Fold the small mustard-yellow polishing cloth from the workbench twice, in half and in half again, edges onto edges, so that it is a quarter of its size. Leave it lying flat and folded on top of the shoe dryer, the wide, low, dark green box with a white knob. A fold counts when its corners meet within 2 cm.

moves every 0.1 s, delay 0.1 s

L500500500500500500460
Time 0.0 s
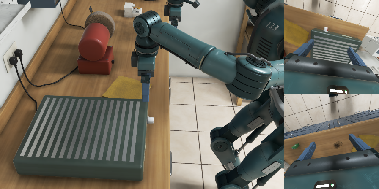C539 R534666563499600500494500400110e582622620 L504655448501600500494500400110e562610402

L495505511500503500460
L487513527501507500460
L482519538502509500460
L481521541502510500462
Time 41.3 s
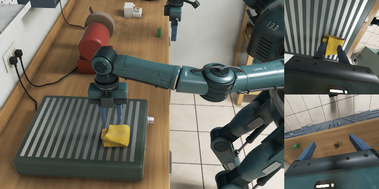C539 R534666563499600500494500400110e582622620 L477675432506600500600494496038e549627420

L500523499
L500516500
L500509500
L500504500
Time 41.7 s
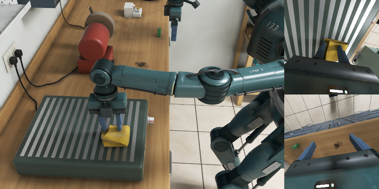C539 R534666563499600500494500400110e582622620 L477684432507600499600493496038e547632423

hold
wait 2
L499500500500500500490
L499500500500500500490
L500500500500500500490
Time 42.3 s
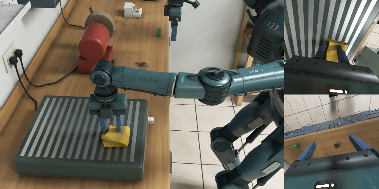C539 R534666563499600500494500400110e582622620 L477685432507600499600493496033e547632423

hold
hold
hold
L499501500500500501500
L499500499501500507500
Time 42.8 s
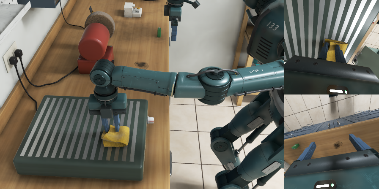C539 R534666563499600500494500400110e582622620 L477684432507600499600493496023e547632423

L499499499501500514496
L501499499501500518500
L501499500501500519495
L502499500501500519500e523502463
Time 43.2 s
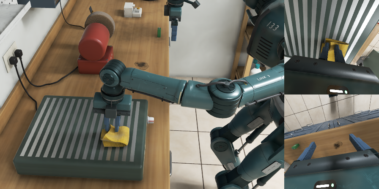C539 R534666563499600500494500400110e582622620 L477684432490600500599510496019e553633409

L502499500501500518496
L502500501
L502501501501500501494
L502503501500500496494
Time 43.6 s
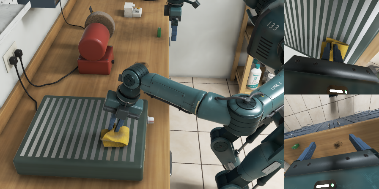C539 R534666563499600500494500400110e582622620 L478683432467595501594533496011e562634396

L503502500500501494500
L503502500500501495500
L501501500500500497500
L499498499499499494500
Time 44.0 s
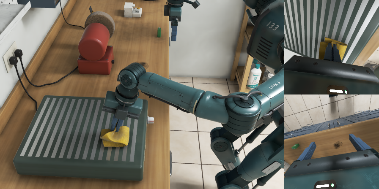C539 R534666563499600500494500400110e582622620 L479684432474596501596526496003e560634398

L495494499499500488500
L492494498499500485500
L492495499499500485500
L493498499499500488500
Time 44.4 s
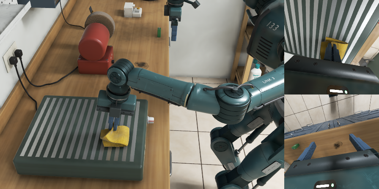C539 R534666563499600500494500400110e582622620 L477682432488599500599512496003e554632407

L495500499500500491500
L494503498500500493500
L493503498499500494500
L497502499499500496500
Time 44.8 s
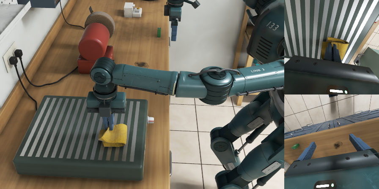C539 R534666563499600500494500400110e582622620 L474682431504600500600496495003e546630430

hold
hold
L500500499500499500500
hold
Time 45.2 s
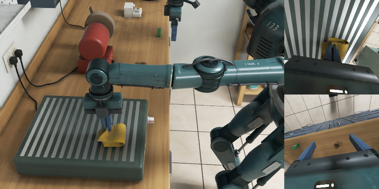C539 R534666563499600500494500400110e582622620 L474682431507600500600493495003e545630434

hold
hold
hold
L499499500e498499515
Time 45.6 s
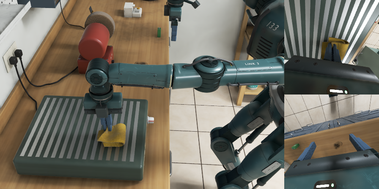C539 R534666563499600500494500400110e582622620 L474682431507600500600493496003e545630434

Le498499516
L500500500
hold
hold
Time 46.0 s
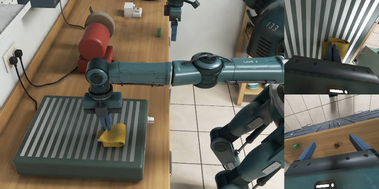C539 R534666563499600500494500400110e582622620 L473682431507600500600493496003e545630438

hold
L500496500500499501500e505499476
L503491501500497503500
L506489500500496504500
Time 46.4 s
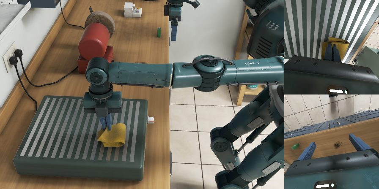C539 R534666563499600500494500400110e582621620 L474681431505600500600495498003e546629428

L507490501500496505500
L508486502500495506500
L512484502500493507500
L518486502500495509500
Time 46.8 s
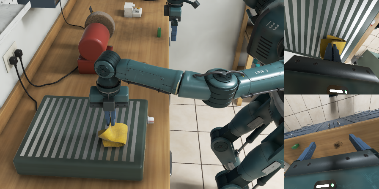C539 R534666563499600500494500400110e582621620 L477676431497600499600503504003e550629416

L523490503500498511500
L526494504500500512500
L527499504499501513500
L527504504499501513500
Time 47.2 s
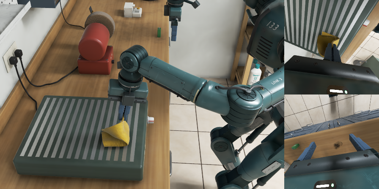C539 R534666563499600500494500400110e582621620 L487672433480598498598520508003e560629398

L526508504499500514500
L523511504500500514500
L521513504500500513500
L517514503499501512500
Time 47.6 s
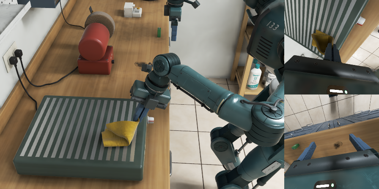C539 R534666563499600500494500400110e582621620 L498676434460592497591540507003e572632386

L514516502499501511500
L512517502499500510500
L510515502499500509500
L506509501500500506500
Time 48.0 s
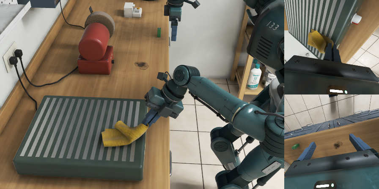C539 R534666563499600500494500400110e582621620 L504683435445583495583556506003e582636379

L503503500
hold
hold
hold
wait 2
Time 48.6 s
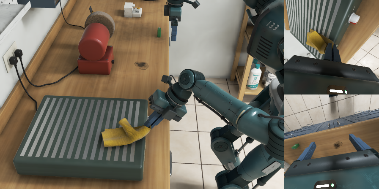C539 R534666563499600500494500400110e582621620 L505684435443582496582557506003e583636379

L499500500500500500521
hold
L500500500
hold
hold
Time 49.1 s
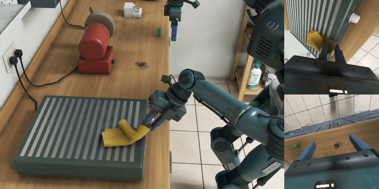C539 R534666563499600500494500400110e582621620 L505684435443582496582557506024e583636379

hold
hold
hold
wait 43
L503495500
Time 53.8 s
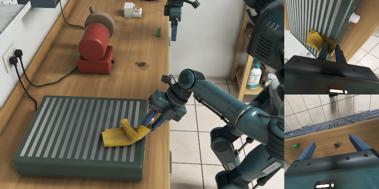C539 R534666563499600500494500400110e582621620 L505684435443582496582557506024e583636379

L508489501500500500520
L509485500500500498500e503490497
L507484499500500496500e501490499
L503482497500500491500
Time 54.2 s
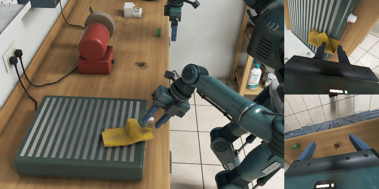C539 R534666563499600500494500400110e582622620 L508679435444583496583556506043e584634378

L500481496501500485500
L498480496502500483500
L498480497502500483500
L498480496501500482500
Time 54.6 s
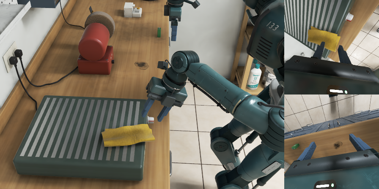C539 R534666563499600500494500400110e582622620 L508671433463593497593537507044e580630380

L498480496501500483500
L499486498501500489500
L500494499500500495500
L500500499
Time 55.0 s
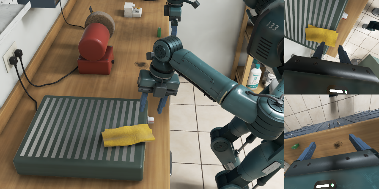C539 R534666563499600500494500400110e582622620 L507664432483599499598517507044e572626386

hold
hold
hold
L494502500499507499493
L489504500498514498500
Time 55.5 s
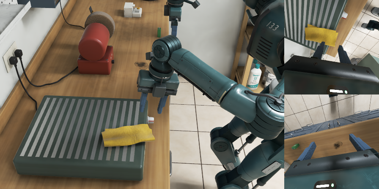C539 R534666563499600500494500400110e582622620 L507664432483599499598517507044e572626386

L486506500498517498500
L486506500498518498500
L486505499498518497500
L486505499498517497500
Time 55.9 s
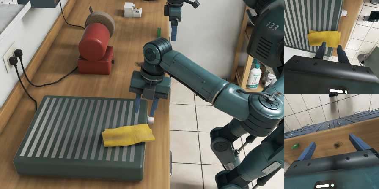C539 R534666563499600500494500400110e582622620 L501666432487599500597513480037e567627390

L487505500498517498500
L487505500498517498500
L486505500498517498500
L486505499498517497500
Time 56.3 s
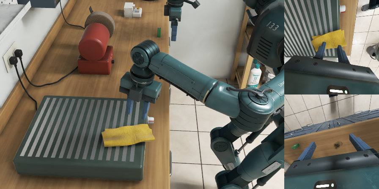C539 R534666563499600500494500400110e582622620 L496668432490600500591509459037e564627394

L486505499498517497500
L487505500498517498500
L487505500498517498500
L486505499498518498500
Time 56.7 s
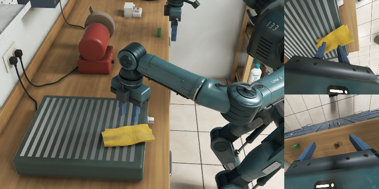C539 R534666563499600500494500400110e582622620 L490670432494600500578504437037e560627399

L486505500498518497500
L486505500498517497500
L487506500498517498500
L487507500498517498500
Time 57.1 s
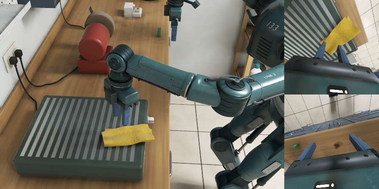C539 R534666563499600500494500400110e582622620 L484673431498600498559500419037e555627407

L487514499498516498500
L487521500498515498500
L488524500499512498500
L491523500499509499500
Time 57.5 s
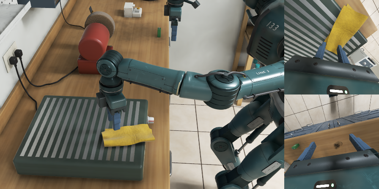C539 R534666563499600500494500400110e582622620 L478679431501600496538496407037e550629415

L495519499
L498514499
L500507500
L500502500500500500500
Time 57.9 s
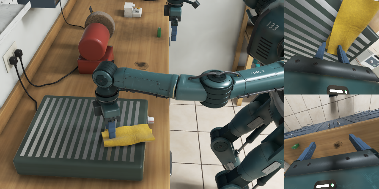C539 R534666563499600500494500400110e582622620 L476687431502600495530495405037e548633420

hold
hold
L500501500
L500500500500500500490
L500500500500500500490
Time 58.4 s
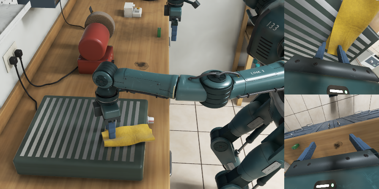C539 R534666563499600500494500400110e582622620 L476687431502600495530494405037e548633420

L500500501501500500490
hold
hold
hold
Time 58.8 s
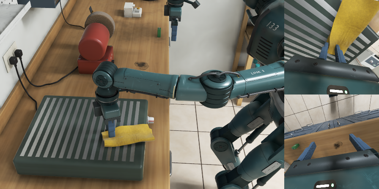C539 R534666563499600500494500400110e582622620 L476687431502600495529494405022e548632420

L499501501501500501500
L499501501507500502500
L500500500514500504497
L500499499517500505500
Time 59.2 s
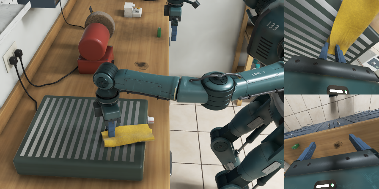C539 R534666563499600500494500400110e582622620 L476686431500600501530501404022e549633418

L500500498518500506496
L500500498518500506500
L501501497516500505494
L501502497
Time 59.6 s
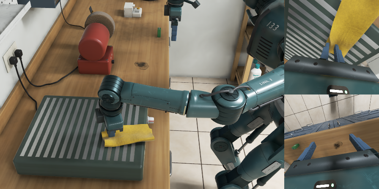C539 R534666563499600500494500400110e582622620 L476686431491596527528528408013e554636408

L501503498500500500494
L501503496495500498494
L501503497494500498500
L501503497
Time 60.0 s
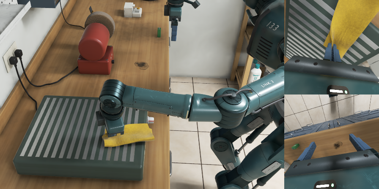C539 R534666563499600500494500400110e582622620 L476686430491596527528528408003e555637405

L501502497497500499500
L501498499493502497500
L500494501487505496500
L500491503484506496500
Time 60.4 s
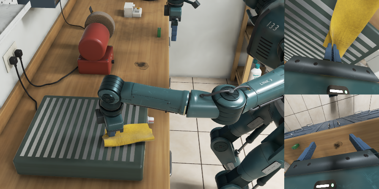C539 R534666563499600500494500400110e582622620 L476685429494598519527520406003e554636407

L500490504483506496500
L500491504483506496500
L499494505483506497500
L499499506484506497500
